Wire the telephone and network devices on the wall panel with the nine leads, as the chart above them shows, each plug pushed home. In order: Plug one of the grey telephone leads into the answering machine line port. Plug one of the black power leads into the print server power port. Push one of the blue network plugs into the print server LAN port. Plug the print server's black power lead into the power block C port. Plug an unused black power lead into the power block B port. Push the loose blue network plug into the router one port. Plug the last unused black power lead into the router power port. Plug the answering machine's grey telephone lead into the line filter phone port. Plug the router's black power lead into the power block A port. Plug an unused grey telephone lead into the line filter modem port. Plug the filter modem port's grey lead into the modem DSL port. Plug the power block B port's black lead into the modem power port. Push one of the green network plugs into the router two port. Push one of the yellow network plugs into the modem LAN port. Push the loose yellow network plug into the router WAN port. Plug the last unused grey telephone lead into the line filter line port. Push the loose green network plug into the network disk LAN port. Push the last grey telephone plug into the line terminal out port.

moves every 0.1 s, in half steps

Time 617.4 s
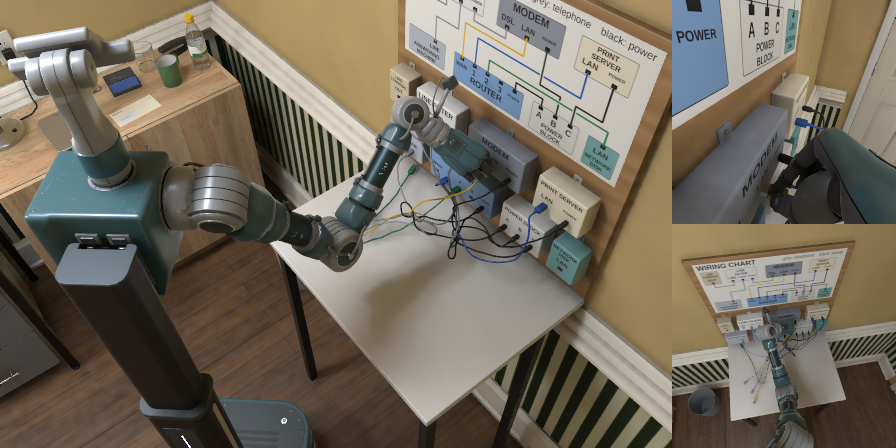C550 R565746497549584524560488421000t513537625i517549625m506543574r490540565l479539559e480758456

R501506503t502505499i500501500
Rt502512496i501494497m500500498r500500499l500501498
Rt502513496i501492497m500500497r500500497
R500506500t502510497i501494498l501500497
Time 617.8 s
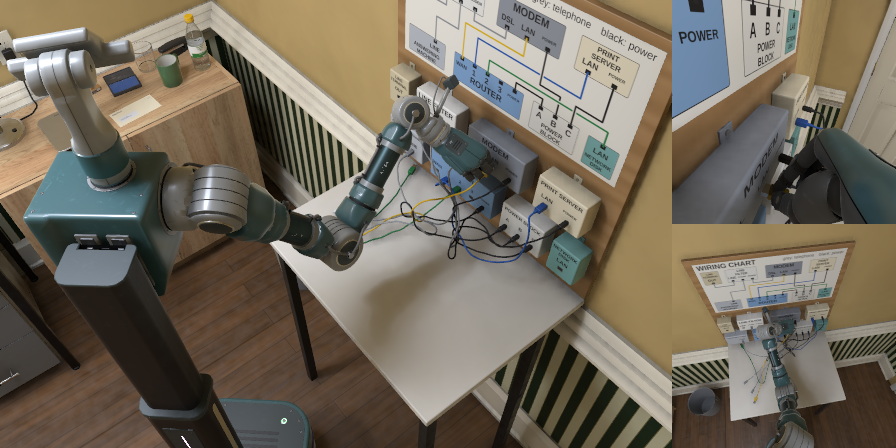C550 R566746497548584524560488421000t513540624i517549625m506543572r490540564l479539558e480758457

Rt502510497i501493498m500500497r500500497l500500498
R498504499t503512496i502492497m500500497l500501498
R495498497t503513496i502491497r500501498l500501498
R494496495t503510496i501493497l501500499
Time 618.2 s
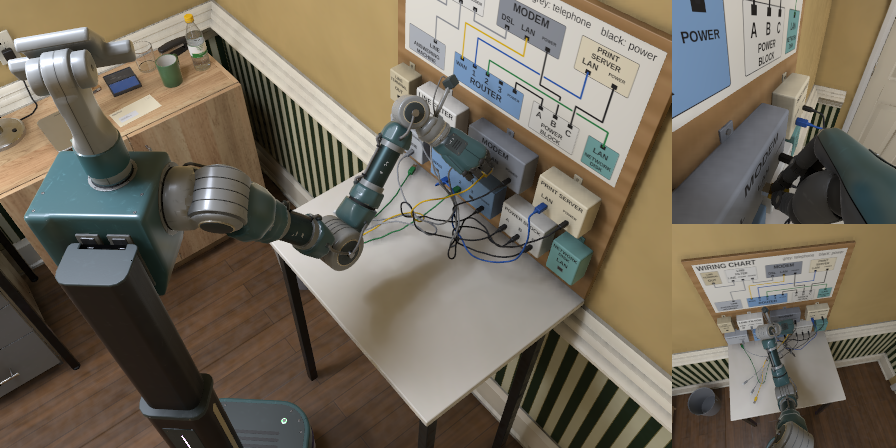C550 R565746497548585524560488421000t513540624i518549625m506543569r490541561l479540555e480758457

R494494495t502501499i499503500m500500502r500500501l501500501
Rt502490500i498515501m500500505r500499504l500499504
Rt502488500i497519501r500499505
Ri498516500r500500502
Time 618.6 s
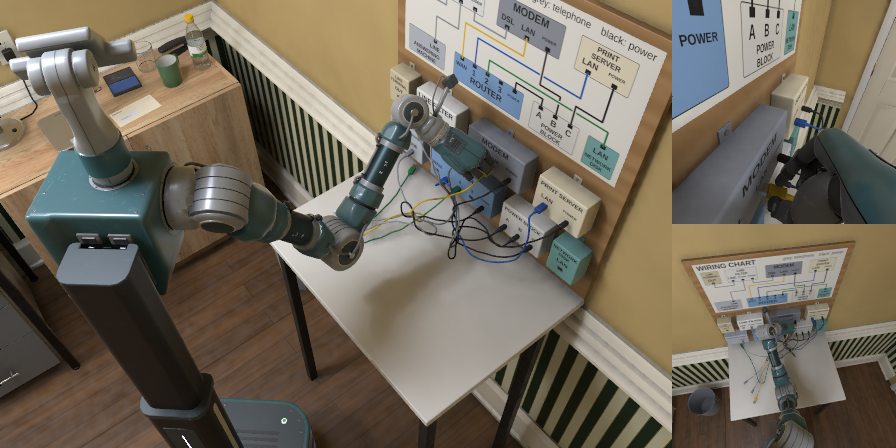C550 R565746497548585524560488421007t515531624i516562626m506543573r490540565l479539559e480758457

Rr500500502l500500501
Rm500500501r500500501
hold
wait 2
R497500496504500495500
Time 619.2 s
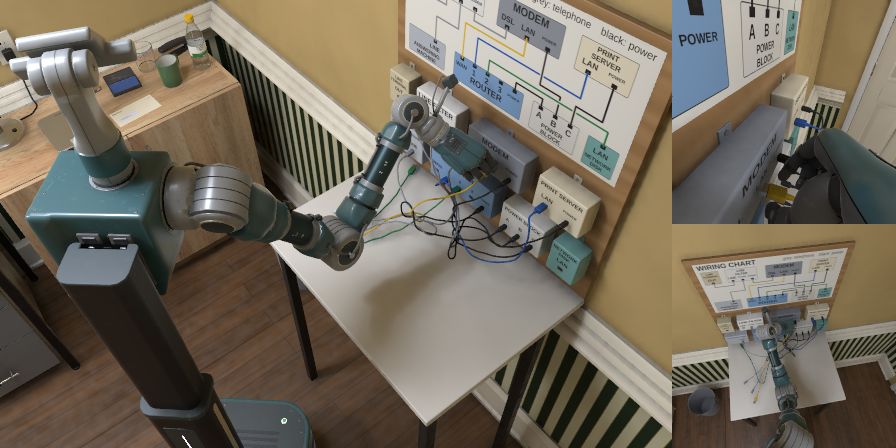C550 R565746497548585523560488421014t515527624i515567626m506543575r490540566l478539559e480758457

R495506496509500486500
R493510492513500482500
R493512492514500480500
R493510492514500480500
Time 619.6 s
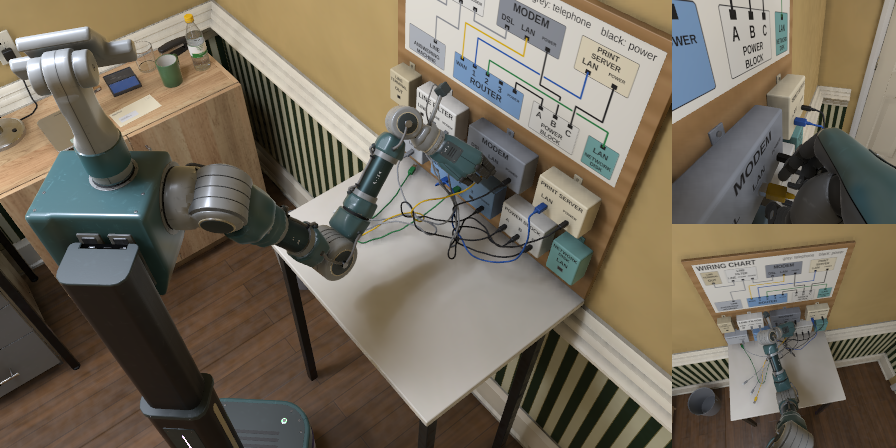C550 R565747496557577530559488420014t515527624i515567626m506543575r490540566l479539559e475762453

R494512493514500480500
R494510493514500480500
R494510493514500480500e479518466
R494508493509500485500
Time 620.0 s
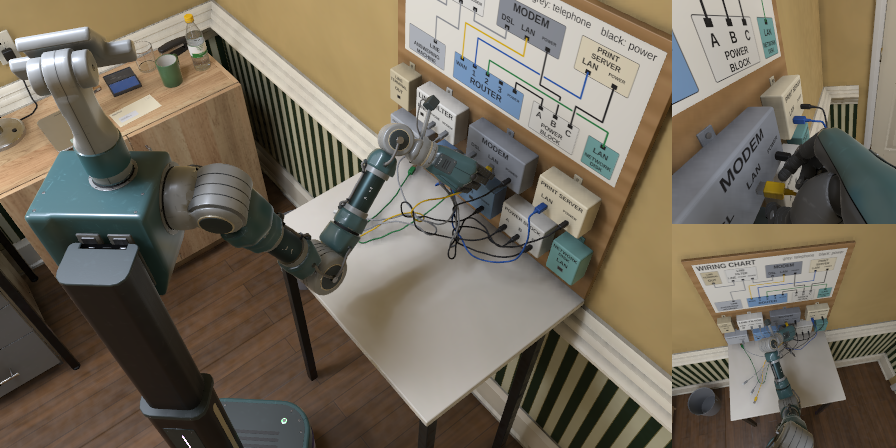C550 R564749495567565537557487419014t515527624i515567626m506543575r490540566l479539559e469767446

R495504496506500492500
hold
hold
hold
R498498499
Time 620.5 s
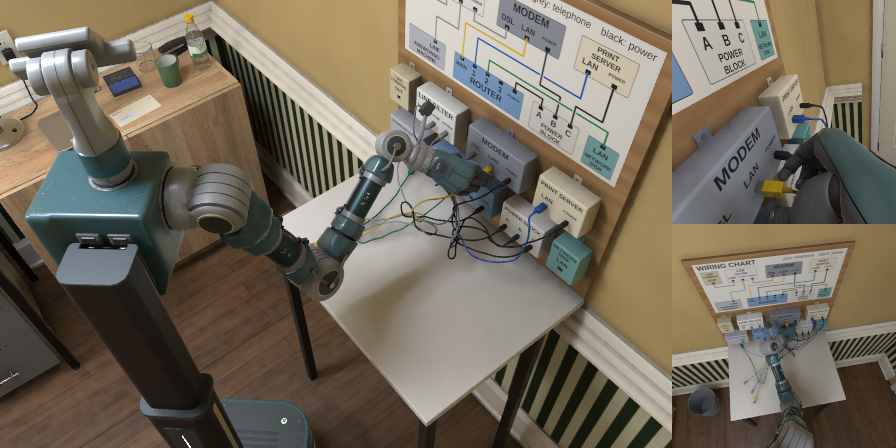C550 R564750495569561539557488419014t515527624i515567626m506543575r490540566l479539559e468768445

R502498501t500504500i500496500
Rt500506500i500494500
hold
Rt500505500i501494500
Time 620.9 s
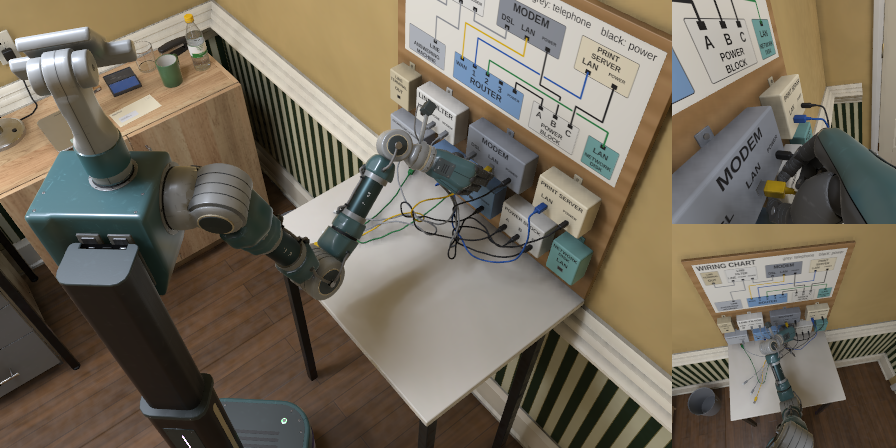C550 R565750496569561539557487419006t515531624i515562626m506543575r490540566l479539559e468767445

Rt500504500i501494500
R497498496t500499500i501494500
Rt500505498i500494498m500500499
Rt501515495i502486494m500500497r500500498l500500498
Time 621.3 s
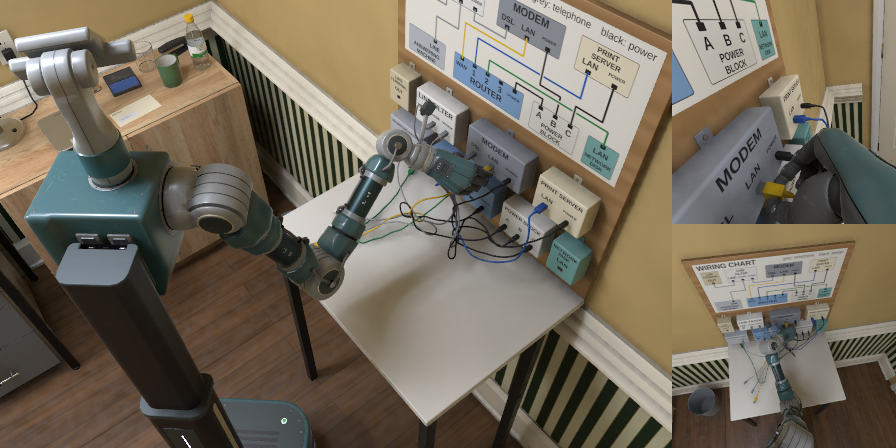C550 R565750495569561539557488419005t515531625i516559626m506543575r490540566l479539559e468767445

Rt503526490i504479490r500500497l501500497
Rt503527489i505477489m500500497
Rm500500497r500500497l501501497
Rm500500497r500500497
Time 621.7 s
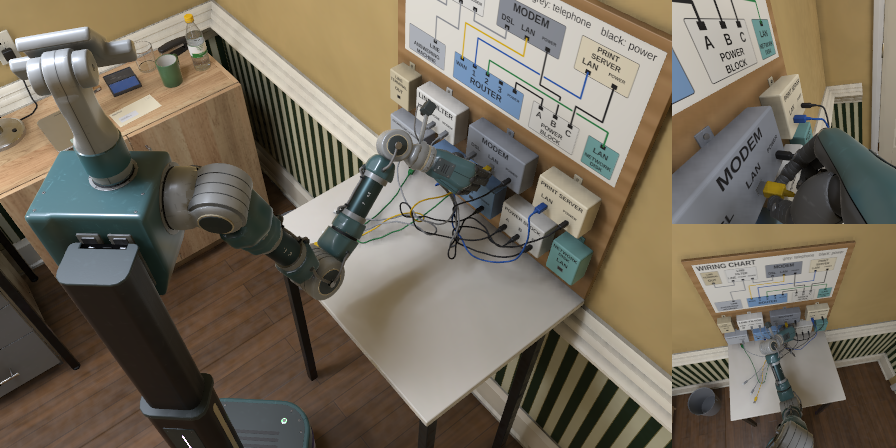C550 R565750496569561539557488419002t516533624i516557625m506544571r490540563l479539557e468767445

Rt502525490m500500497l500500498
R497496501m500500497r500500497l500500498
R496494503
R496494503m500500497r500500497l500501498
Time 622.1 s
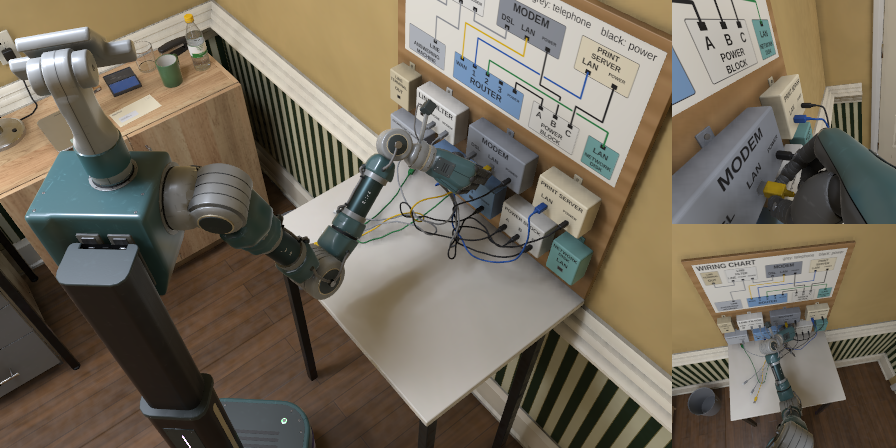C550 R565750496569561539557488419002t515534624i516557625m506544568r491540560l479540554e469767446

hold
Rm500500497r500501498l500501498
hold
Rt503529488i505473487m500501498l500501499
R499496502t504533485i506469484m500501498r499501499
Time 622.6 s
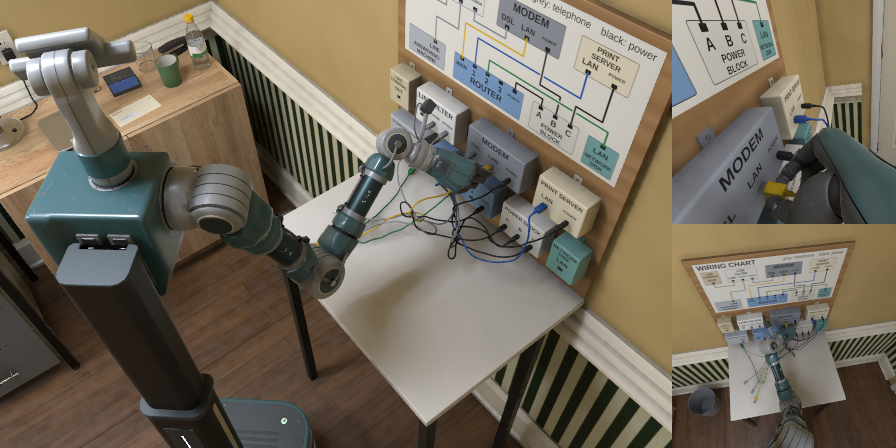C550 R565749496569561538557488419002t515534624i516558625m506544564r491541557l478541551e469767446

R501496503i507468483
R504496506r499501499
R505498509i507467482r500502499
R503498508
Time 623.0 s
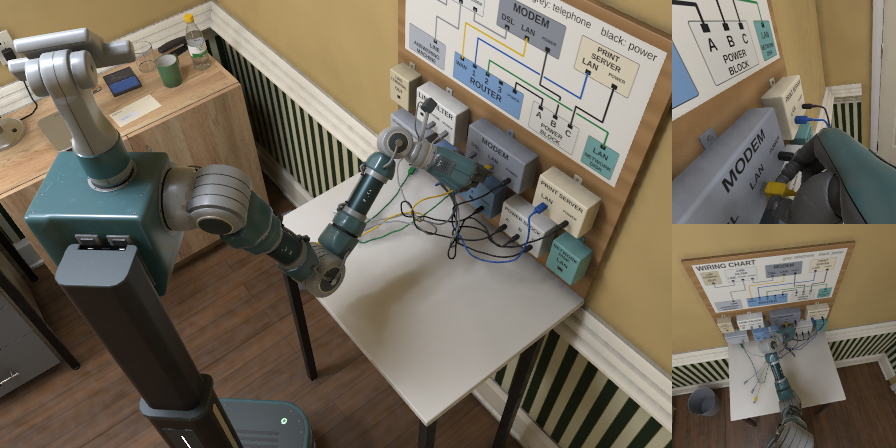C550 R565749496569562538556488418002t514535624i516558625m506545563r490542556l478542551e469767447

hold
hold
R504498511
R506498516
hold
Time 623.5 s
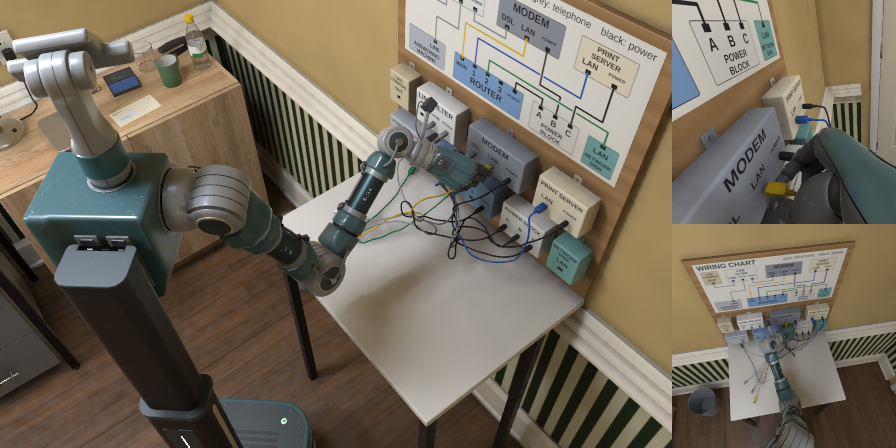C550 R565749497569562538556488418002t514535624i516558625m506545563r490543556l478542551e469766447

hold
hold
R506500516
R509500519
hold
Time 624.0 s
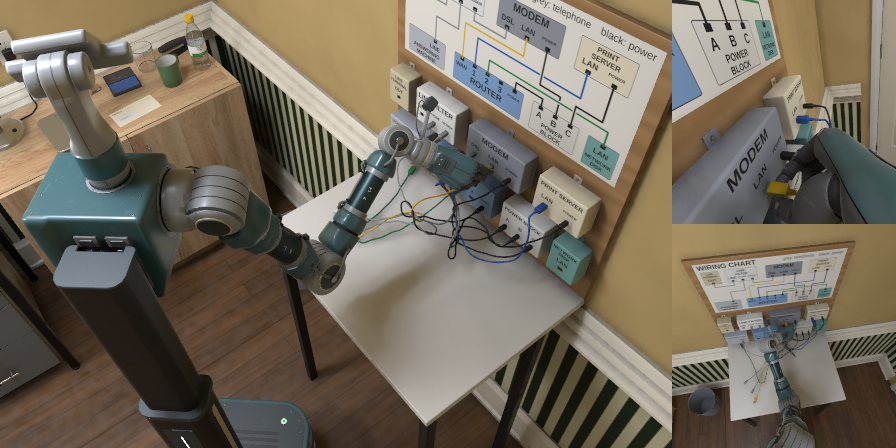C550 R566749497569562538556488418001t512536623i516559626m506545563r490543556l478542551e470766448

hold
hold
R507502519
R509502522
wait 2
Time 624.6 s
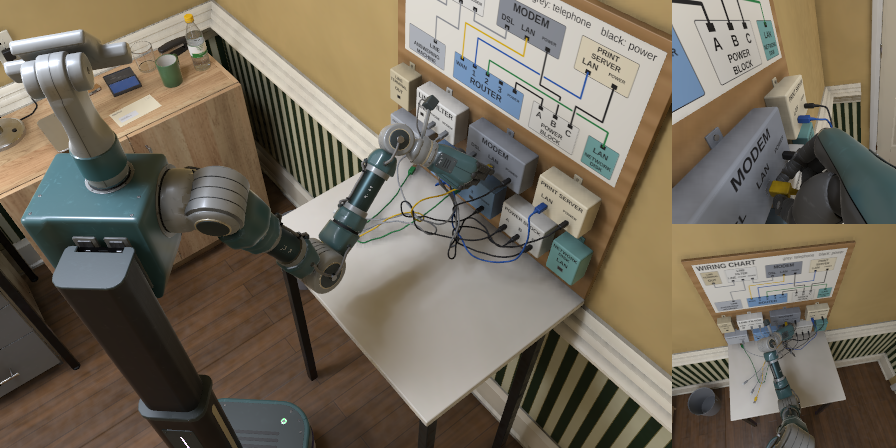C550 R566749498569562538556488418001t511537623i515560626m506545563r490543556l478542551e470766449

hold
R509502522t509531485i508463480
R510502525t509531484i508463479
Rt509531484
Ri508462479
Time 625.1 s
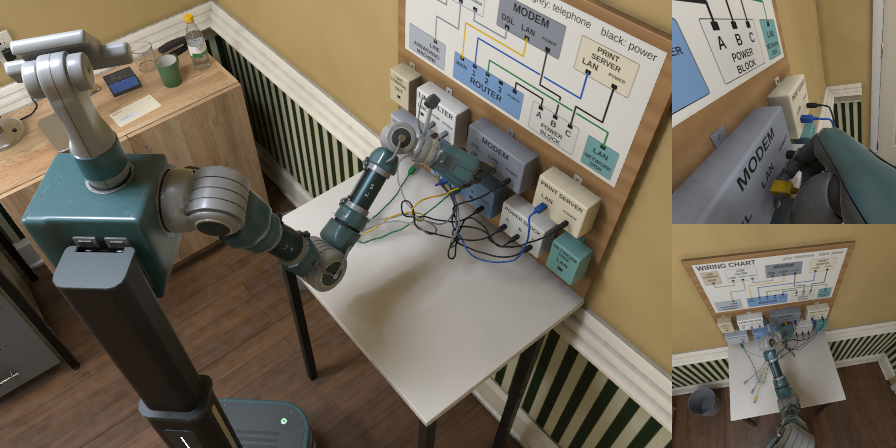C550 R567749499569562538556488418000t511538622i515561626m506545563r490543556l478542551e471765450

hold
hold
R497500505
R491500496
R487500494
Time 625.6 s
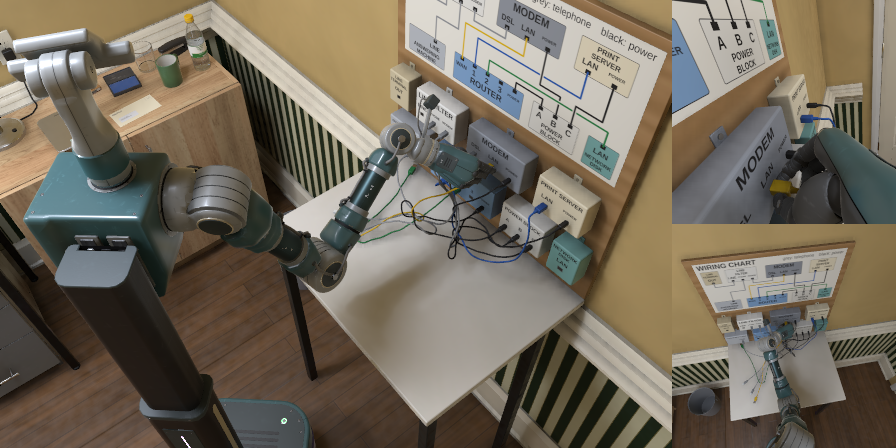C550 R567749499569561538556488418000t511538622i515562626m506545563r490543556l478542551e470766449

R488498497
R488498497
hold
hold
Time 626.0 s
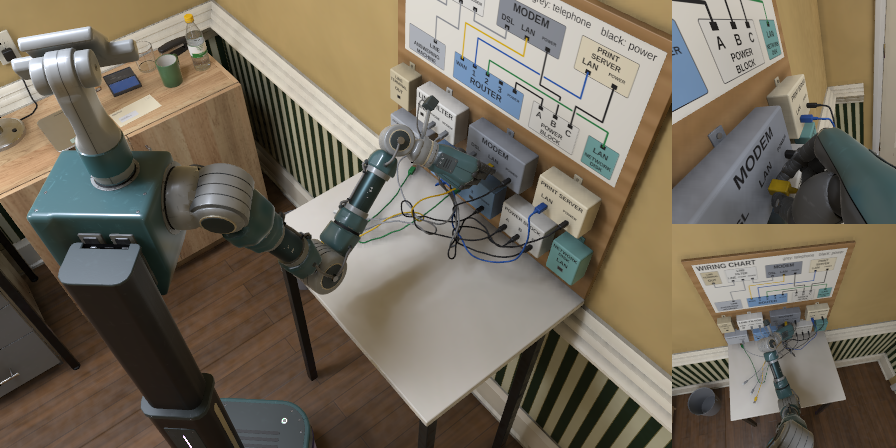C550 R566749498569561539557487419000t513538622i516561626m506545563r490543556l478542551e469767448

Rt504524489i505470486
Rt501509497i501489497
Rt500499500i500501500
Rt500499500
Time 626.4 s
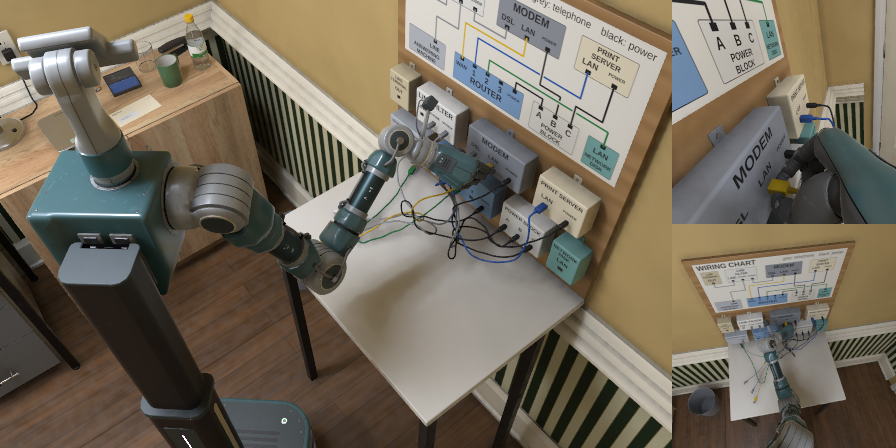C550 R566749498569561539557487419003t513537623i516564627m506545563r490543556l478542551e469767448

Rt500498500i500501500
Rt500498500i500501500
Rt500494500i499503499m500500502r500499501l500499501
Rt501494501r500499502l500500503
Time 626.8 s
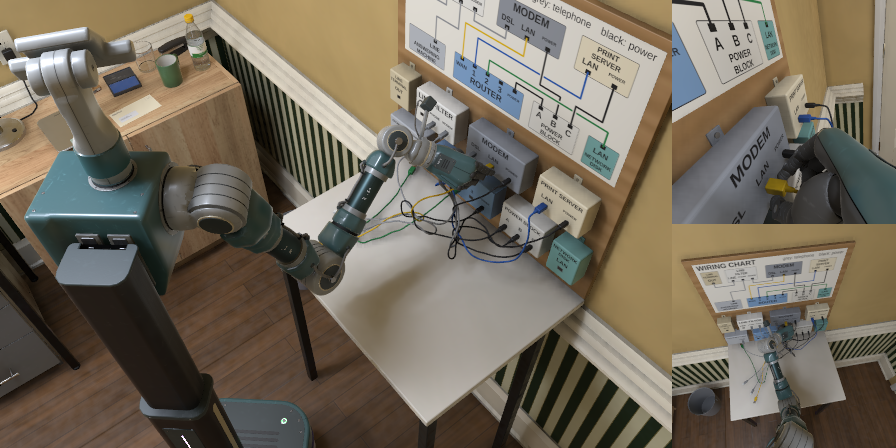C550 R565749498569561539557487419008t513533623i515566626m506545564r490542556l478541551e469767448

Rt501494501i499501499m500499507r500498506l500499503
Rm500499504r500499504l501498506
R495496496t501498501i500499500m500499507r500497504
R481488489m500500505r500498503l500500503e501502489
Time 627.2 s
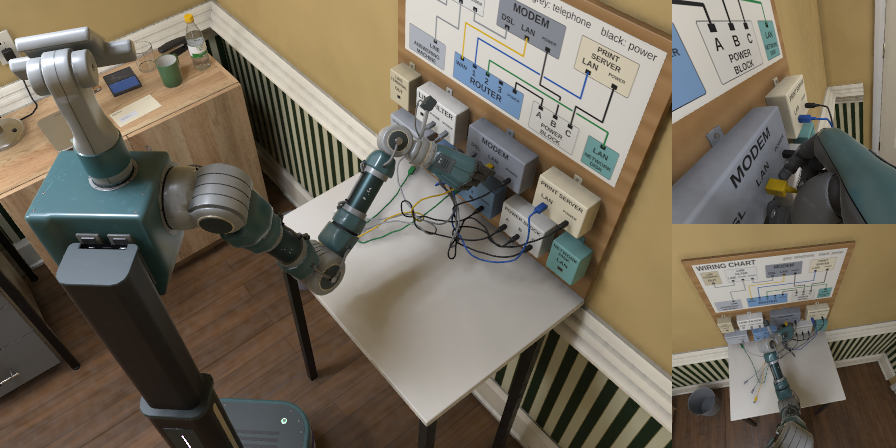C550 R565749498569561539557488419012t514528624i515567626m506543570r490540562l479539557e469767448

R465482481498500499500i500498500m500500505r500499503l500500502
R448480475491494500500l500500502
R436484476485488504500t500499500i500499500m500500502
R430492485478482505500r500501501
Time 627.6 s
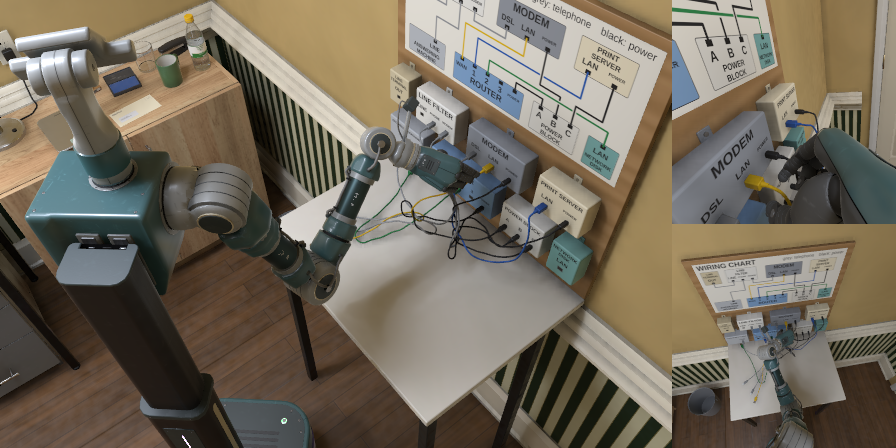C550 R554745493566565538562482423012t515528624i515566626m506543574r490539564l478539559e466769443

R431502492472478507500r500501501e491510458
R437510497470474508500r500501501
R445512500472472507500r500500501
R447514504474472508500
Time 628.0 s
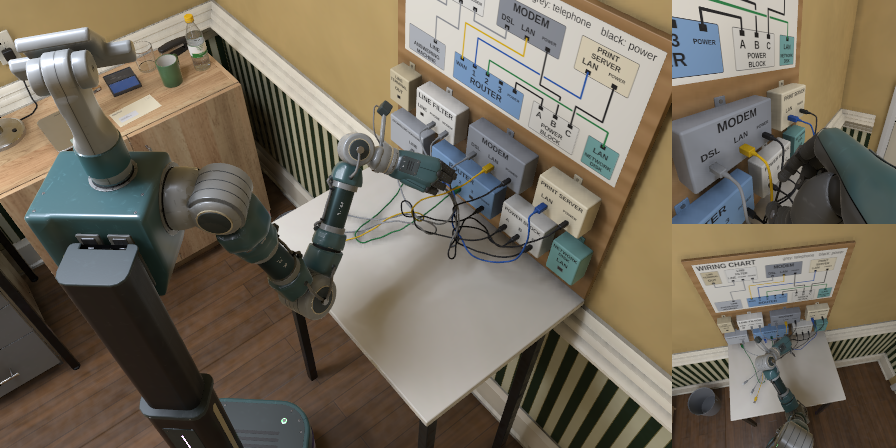C550 R541748493556576535576472441012t515527624i515566626m507543574r490540566l478539560e464771435

R447514504474472508500
R452512504474470508500e505498465
R454512503476470509500e510496465
R457514502478470509500e511494468
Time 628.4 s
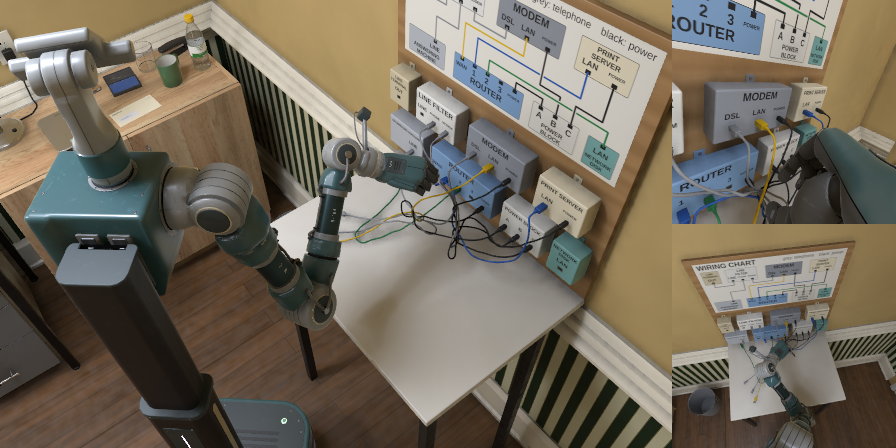C550 R531751494544584531587468464012t515527624i515566626m507543574r490540566l478539560e464771428

R459514503478468509500
R459512503480466510500
R461512504481466511500
R460512505481468511500
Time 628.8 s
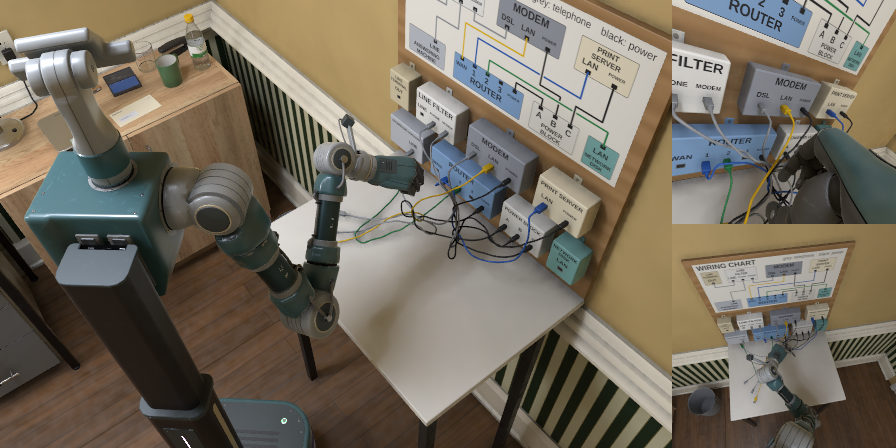C550 R524754495532591527595470487012t515527624i515566626m507543574r490540566l478539560e465770422

R460514505484468510500
R462512506486466511500
R463512503485464513500e516490475
R463512504487464514500e518488475
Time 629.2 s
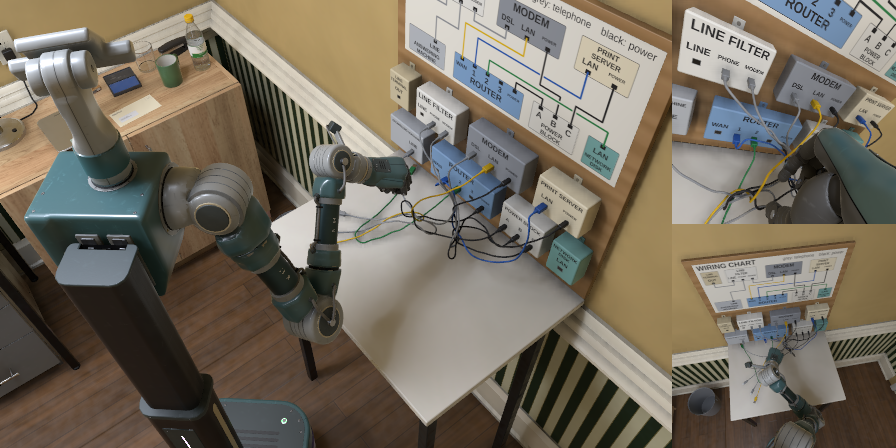C550 R514758496517596522596479517012t515527624i515566626m507543574r490540566l478539560e468768417

R463516504488464512500
R464514505490464513500
R464514505491464514500
R464514505493464514500
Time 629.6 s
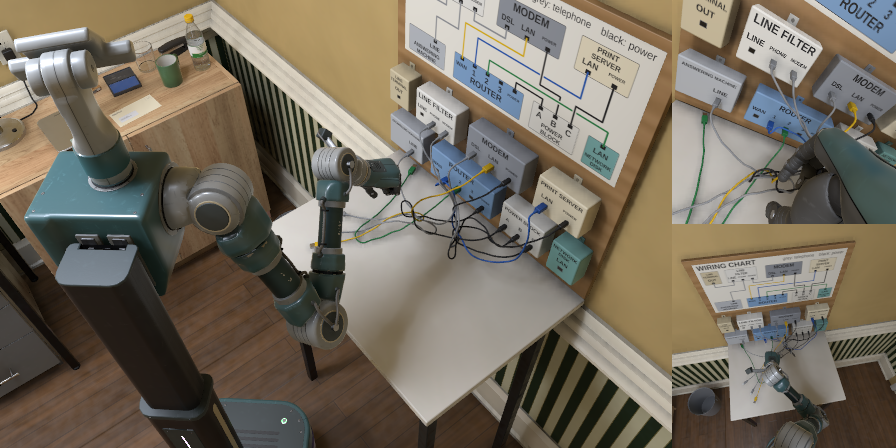C550 R507762497502599517590491543012t515527624i515566626m507543574r490540566l478539560e470766413

R464516505493464514500
R464518505495464515500
R464518505495464515500
R464518505498464514500
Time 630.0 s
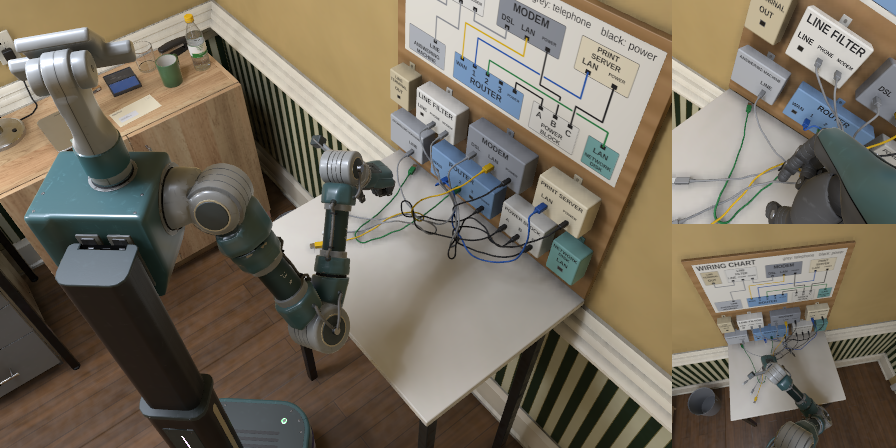C550 R499765498488599511576502565012t515527624i515566626m507543574r490540566l478539560e471765411

R464518505499464515500
R465520503500466518500
R464522505500466518500
R464524505503464517500
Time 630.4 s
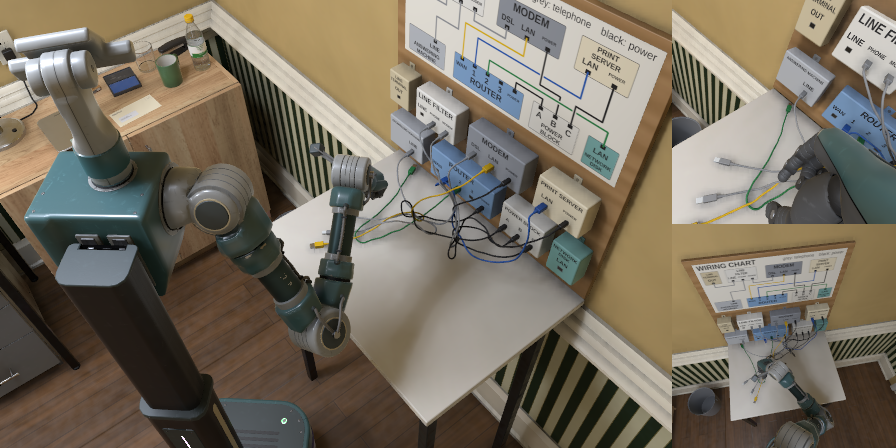C550 R491770499474596506557510582012t515527624i515566626m507543574r490540566l478539560e471764408

R464526505503464517500
R464528505505466518500
R464530505507466519500
R465534503506466520500
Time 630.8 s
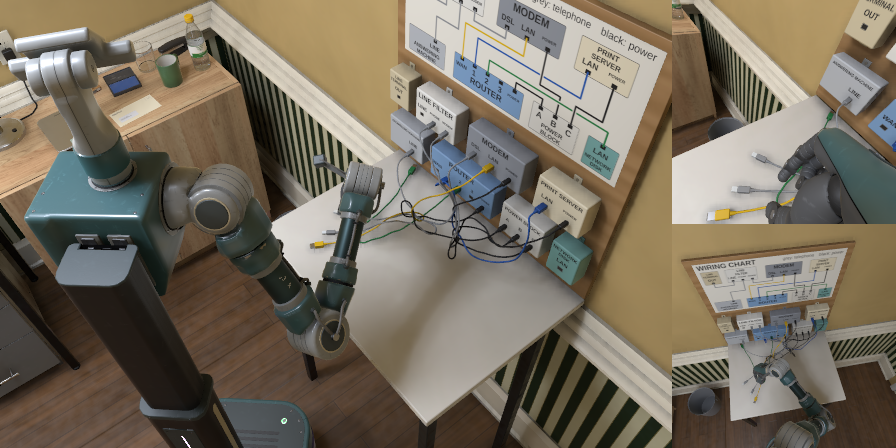C550 R484776500460592501533513594012t515527624i515566626m507543574r490540566l478539560e471764407

R470540503508468521500
R478546505510468520500
R483552503510468520500
R490558502512470521500
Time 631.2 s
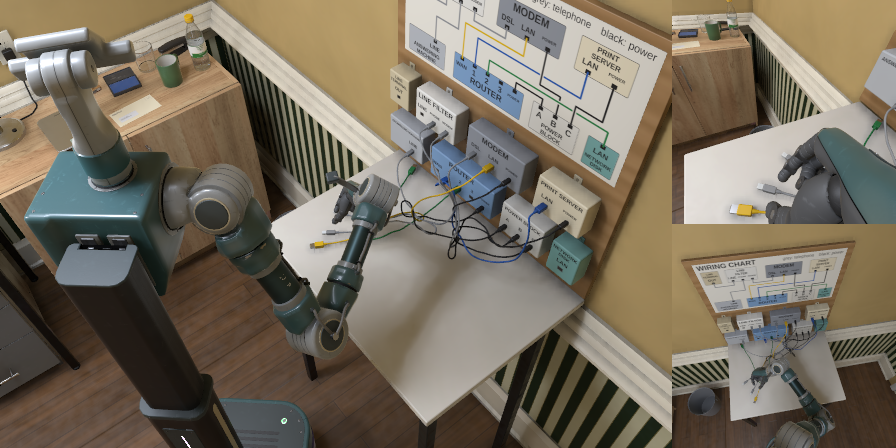C550 R479784500449586497511510599012t515527624i515566626m507543574r490540566l478539560e470764407

R496564500513472519500
R494566499513474519500
R487562499510478516500
R478550499506486510500
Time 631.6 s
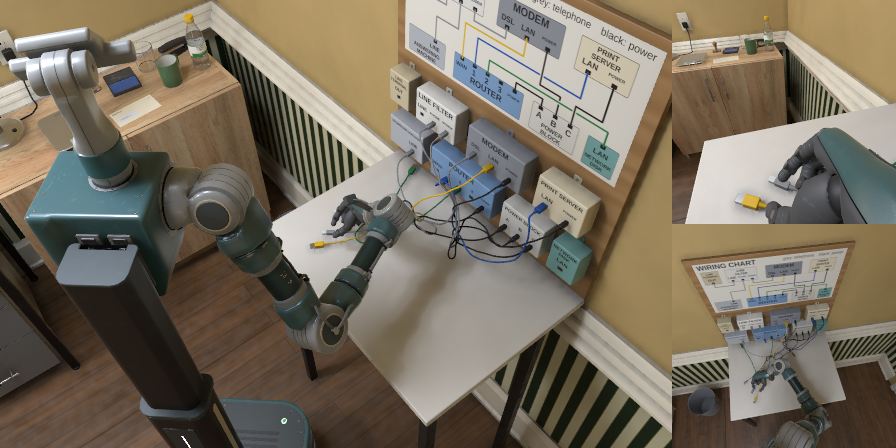C550 R477799500437577492490502599012t515527624i515566626m507543574r490540566l478539560e470766411

R475538497505492504500
R482520496
R493508497
hold
hold
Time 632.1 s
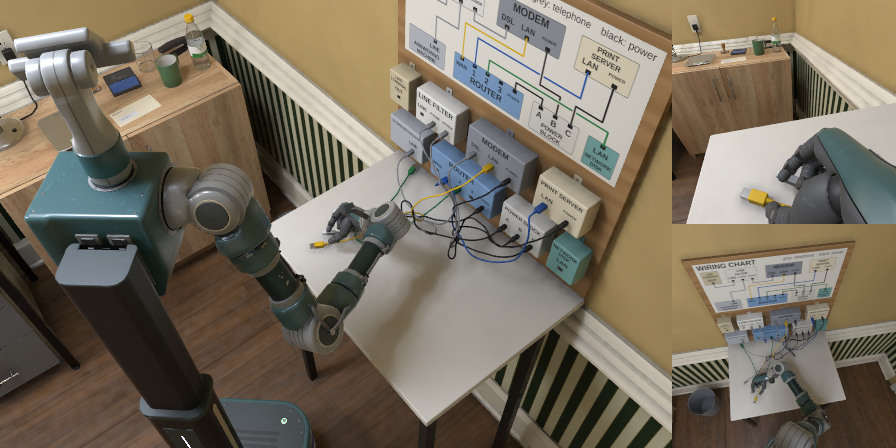C550 R475803500436577492488500599012t515527624i515566626m507543574r490540566l478539560e468767411

hold
hold
R482500496
R468502494
R464512492
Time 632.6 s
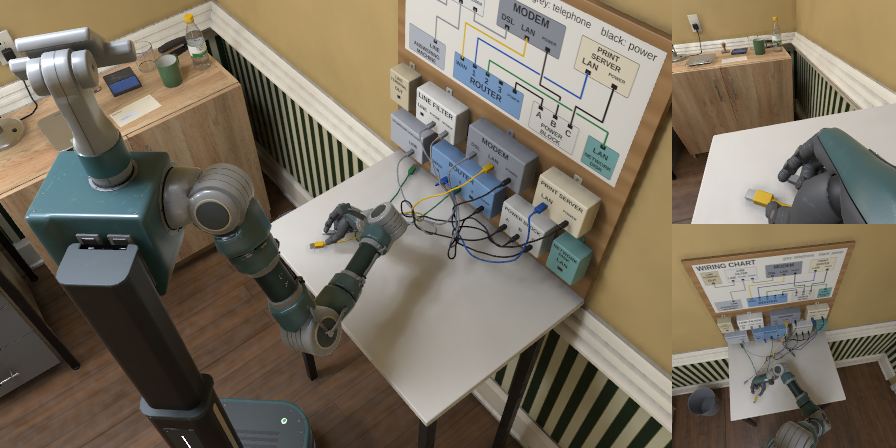C550 R472803499436577492488500599012t515527624i515566626m507543574r490540566l478539560e466767410

R472522493
R484526497
R494524499
R498518499
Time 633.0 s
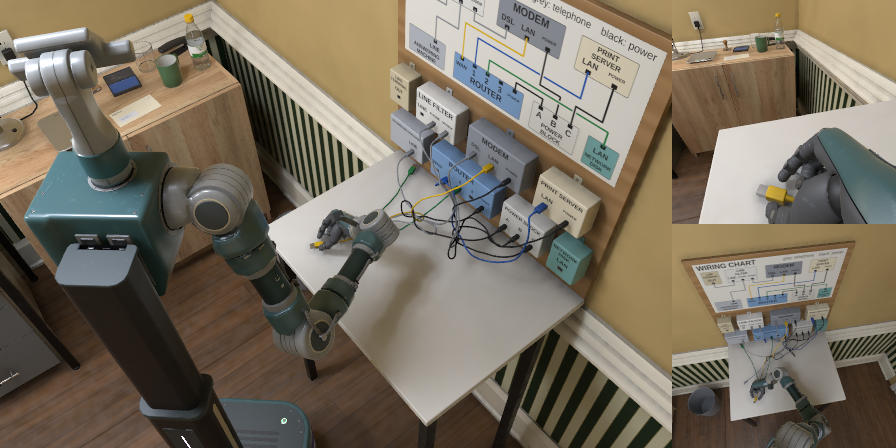C550 R468808498436577492488500599012t515527624i515566626m507543574r490540566l478539560e463768409

R498514499
R498510499
R498508499e497504507
hold
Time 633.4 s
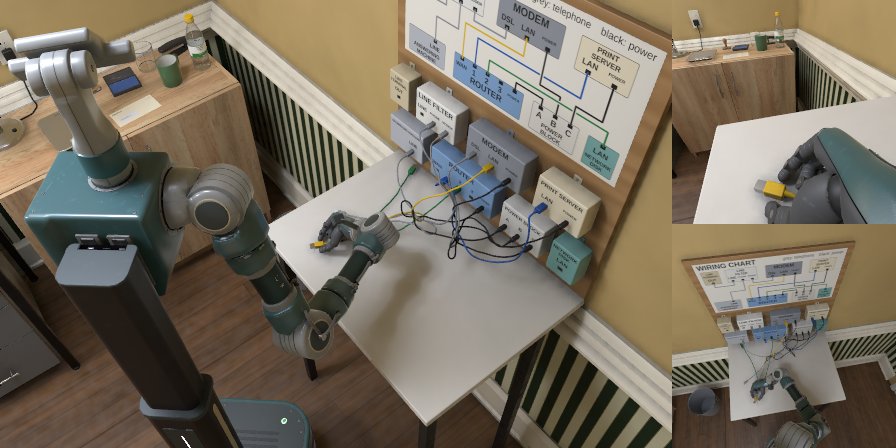C550 R468810498436577492488500599012t516527624i515566626m507543574r490540566l478539560e462768409

R498504499498500499500
Ri500501499
hold
R496504498500500500500t498500500
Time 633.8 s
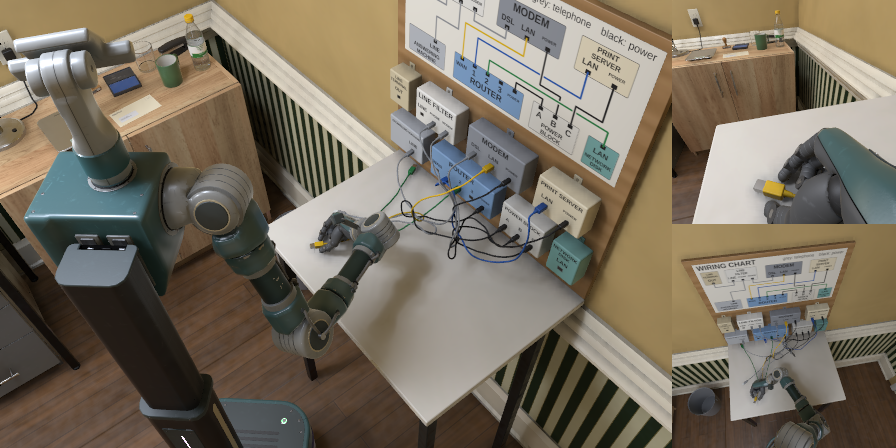C550 R468810499437577492488500599013t517527624i515566625m506543574r490540566l478539560e462768410

R496502498504500502500i499501500
R497500496508500502500t498505499i500497500
R497500496508500502500t499512497i501490498m500500497r500501498l501500498
Rt501520494i503483495r500500497l501500497
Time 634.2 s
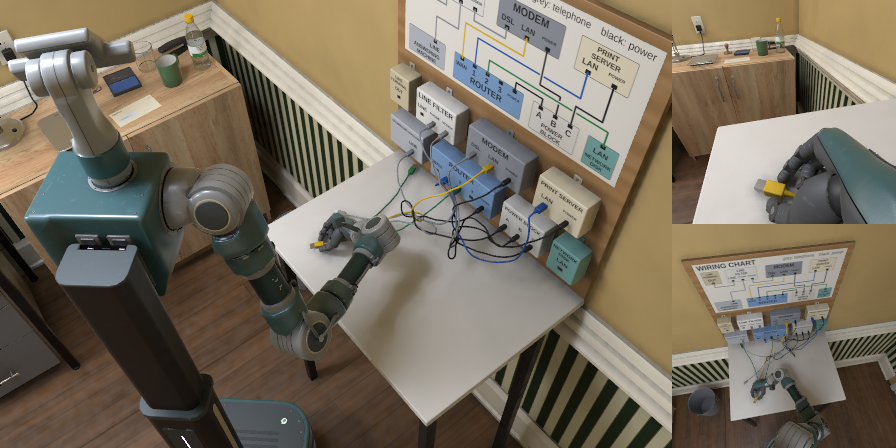C550 R468810498436576494487497599007t516531624i515563625m507543574r490540565l479539559e461769409

Rt501519494i503482494m500500497
Rt501513496i502488496m500500497r500500497l501500497
Rt500505499i500494499m500500497r500500497
Rt500503499i500496499m500500497l500500498
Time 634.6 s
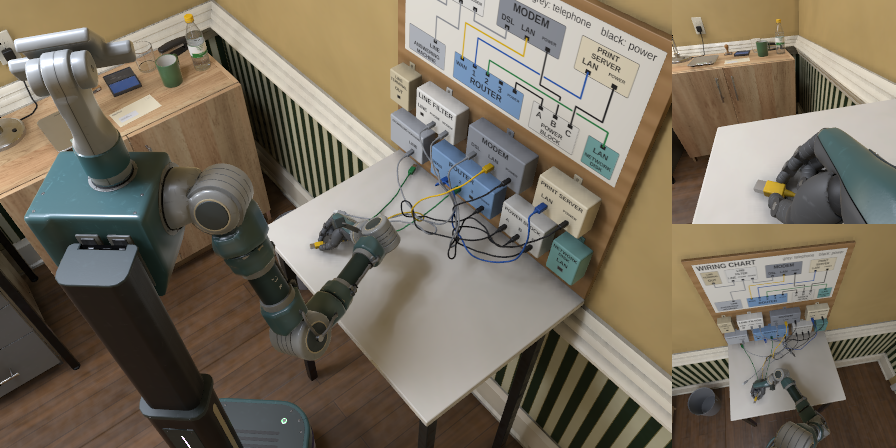C550 R468810498436576495487496599002t516535623i516561624m507544569r491540561l479539555e461769409

R498502499m500500497r500500497l500500498
Rt500506499i501493498m500500497l500500498
R498494499t500507499i501492498m500500497r500501497l500501498
R496484500t500509498i501490497m500500497l500501498
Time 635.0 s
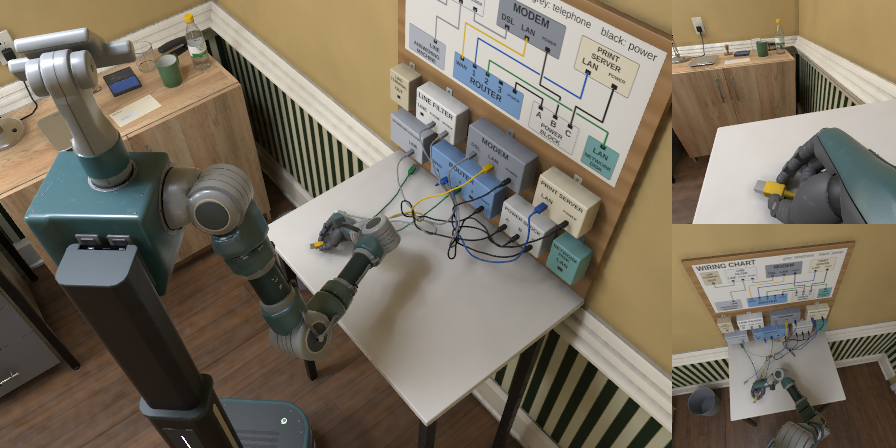C550 R468810498436576495487496599002t516535623i516561624m507544566r491540558l479540553e461769409

R496470500t500507498i501493498m500500497r499501498
R498458499i501494498m500501498r499501499l500501499
R499442497500502500500l500501499
R499432497500508500500m500501499r500502499
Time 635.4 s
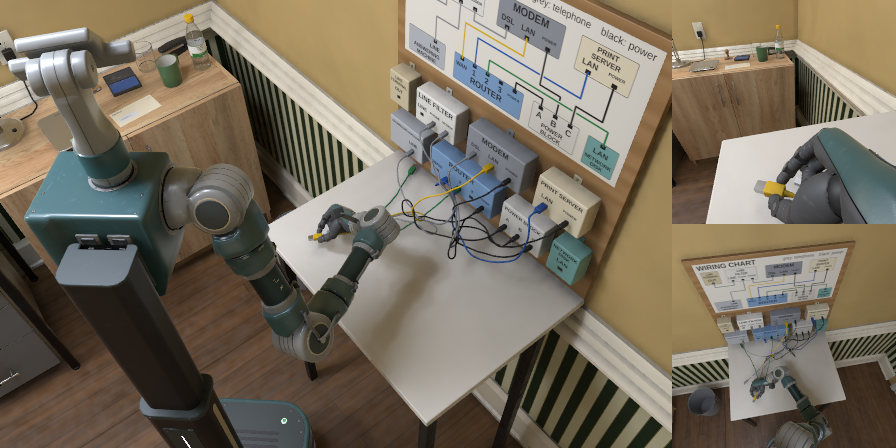C550 R468800498436576496489496599003t515535624i516561625m507545563r490541557l478541551e463768407

R499430497500520500500i501493498l500501499
R501432498500532500500
R505438498500538500500e465504477
R509446500500538500500e464504483
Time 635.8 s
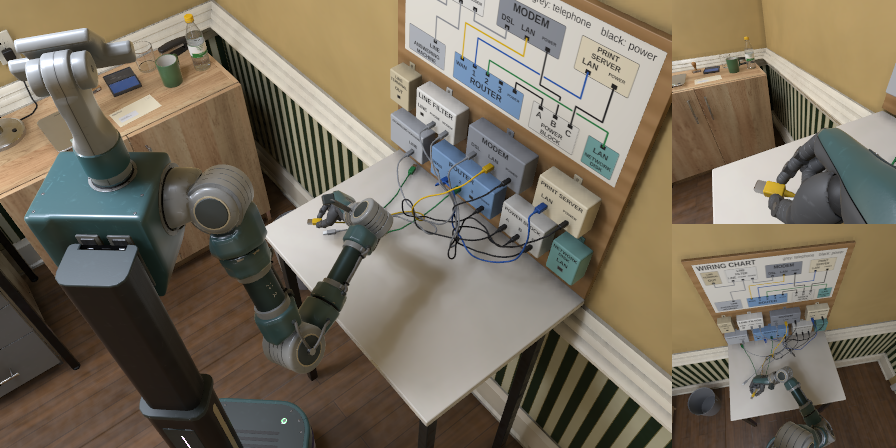C550 R469788499436577508508496600003t515535624i516561625m507545563r490543556l478542551e458767402

R514456502500538500500t501508498i501491498e467504486
R520460505500538500500t501507498i501492498e483496479
R523466507498538499500e496490476
R526472506498538499500e493494481
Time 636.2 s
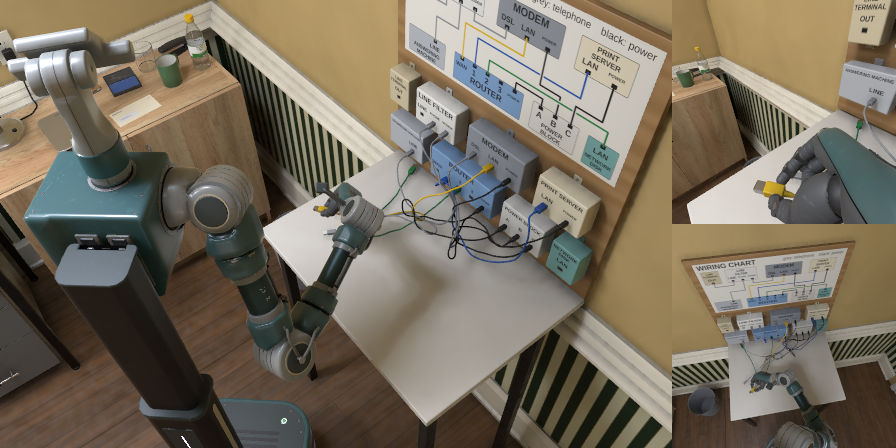C550 R474778501442577527538497592003t515535624i516560625m507545562r490543556l478542551e454767398

R527478508500540500500e498494481
R527482508500540500500e497494483
R529486509500538500500e502492486
R528488511500538500500e496496494
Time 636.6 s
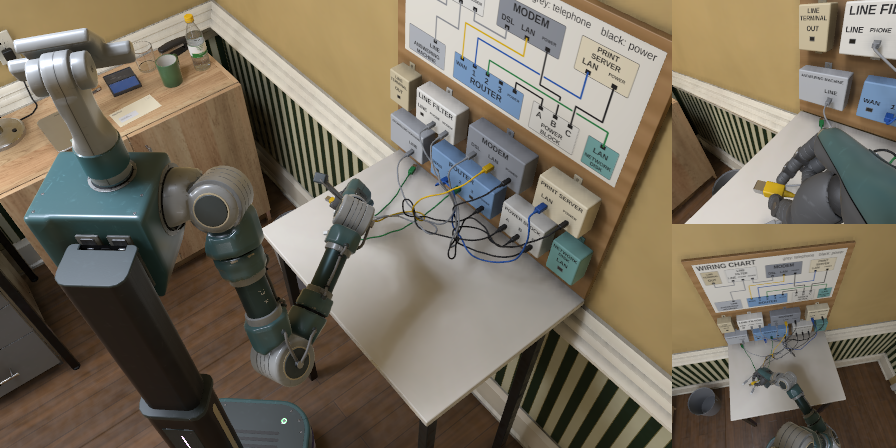C550 R481775503452577542562497578003t515535624i516560625m507545562r490543556l478542551e453766395

R528490511500538500500e500498496
R528492511500538500500e504498497
R528494511498538499500e498502504
R526496510498536499500e491506514
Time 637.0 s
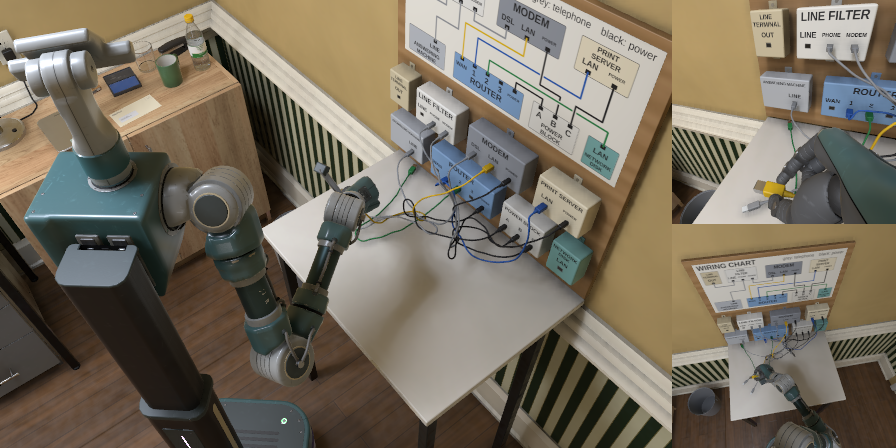C550 R487774505463577551579498561003t515535624i516560625m507545562r490543556l478542551e453765394

R514498507500524500500e493506510
hold
hold
R498498499
hold
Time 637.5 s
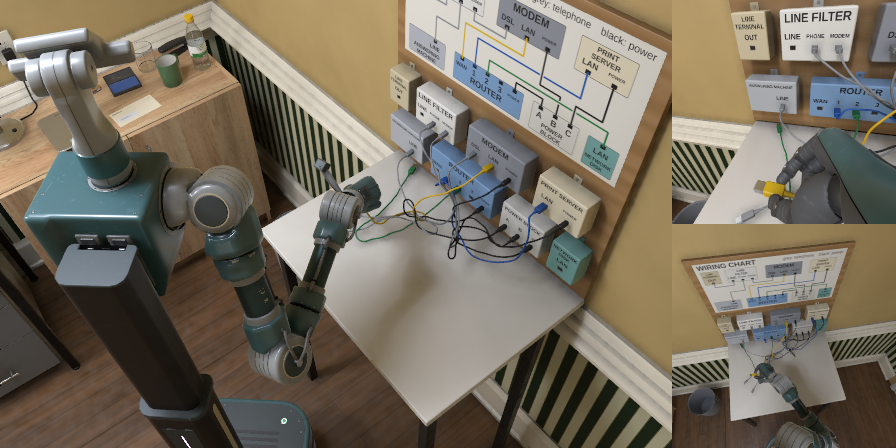C550 R490773506468577555585498552003t515535624i516560625m507545562r490543556l478542551e452766396

R501498503500506500500e502500501
R511500505500520500500e504502506
R522498510498532499500e507504514
R528498511498536499500e510506520
